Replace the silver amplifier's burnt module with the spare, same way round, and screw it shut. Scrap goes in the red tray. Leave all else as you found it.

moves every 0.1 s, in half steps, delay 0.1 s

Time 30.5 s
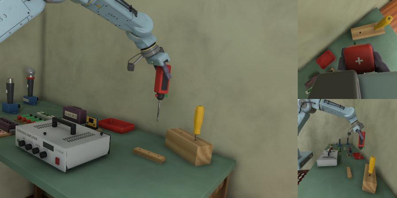C510 R520516481551581527547500412041e438464411

R592510504
R567520501
R539528502
R515516500
R504504500
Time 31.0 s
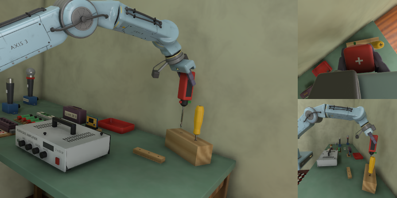C510 R539521481552581528548500412041e449479415

hold
hold
R497510499
R497518499
R497522499
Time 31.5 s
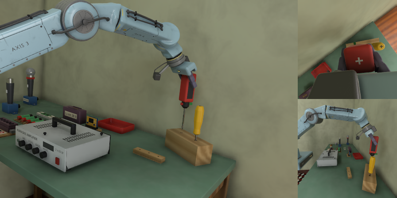C510 R539523481552581528548500412041e449479415

R499520498
R499510498
hold
hold
hold
hold
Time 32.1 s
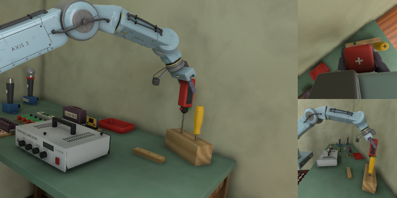C510 R539526481552581528548500412041e449479414

R500514500
R500530500
R500544500
R499548498
R499544498
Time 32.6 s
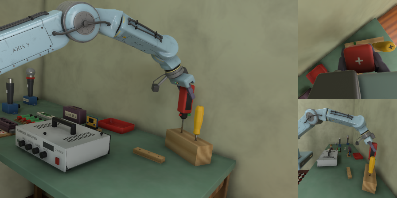C510 R539535481552581528548500412041e450481415

R499532498
R499520498
R500512500
R498506501
hold
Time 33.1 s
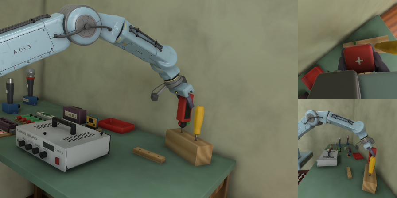C510 R539541481552581528548500412041e451482415

hold
hold
R500502500501500502517
hold
R500502500
hold
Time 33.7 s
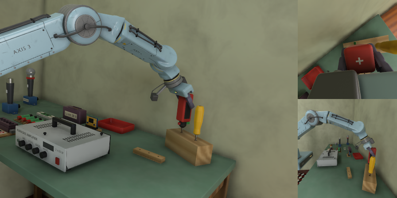C510 R539541481552581528548500412056e451482415

hold
R498500501
R492500501
R475496491
R457490478
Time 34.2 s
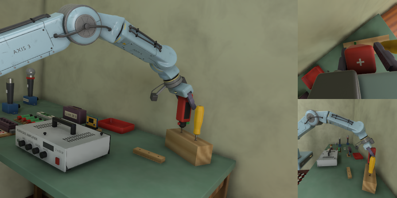C510 R537541481552581529548500412059e449479415

R439484466
R429488462498500501500
R418490457495496504500
R410492458495492509500e458436459
R406494460494490511500e461442455
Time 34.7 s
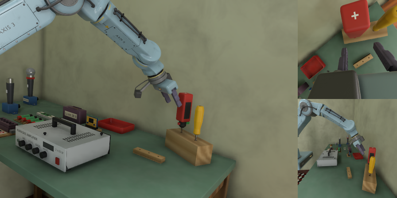C510 R519538472550582528550499413059e436460407

R404496459492488512500
R405496461490486513500
R403498461490486513500
R402498459492486512500
R402500459492486512500
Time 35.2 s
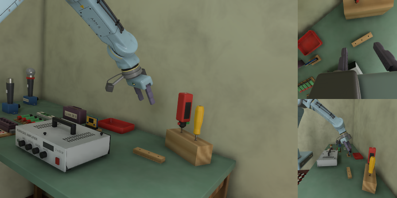C510 R492537462538589527560499420059e424447396

R401506458490488513500
R404512459490488513500
R403516461489486511500
R405520461489486511500
R405526461489486511500
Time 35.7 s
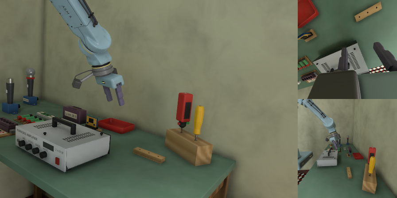C510 R466540451526594523569499428059e412440388

R406528460489488511500
R409530461490488508500
R407532462490488508500
R409532461489488511500
R412536462489488511500
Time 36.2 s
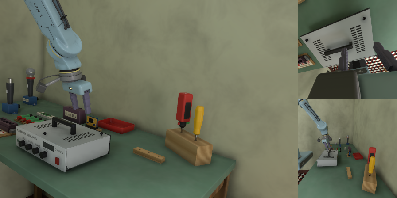C510 R440548441515597517577499436059e404436386

R422540466490488508500
R438546473493490505500
R460548481495494504500
R481542490
R495524498
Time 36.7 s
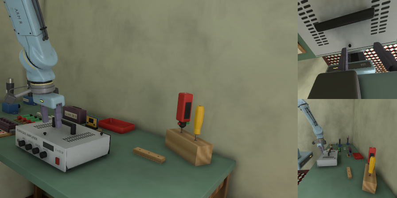C510 R423559434508599512582500443059e404438392

hold
hold
hold
R500510500500500500461
R501518497
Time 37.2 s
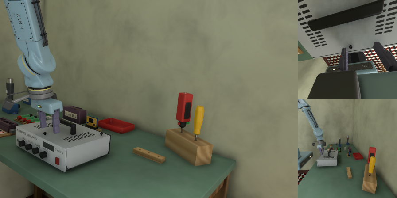C510 R423562433508599512582500443058e405438394

R503520497
R505514496
hold
hold
hold
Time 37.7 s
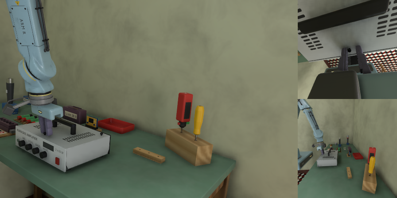C510 R424565433508599512582500443020e406440397

R500500500
R500500500500500500488
hold
hold
hold
R500500500500500500497
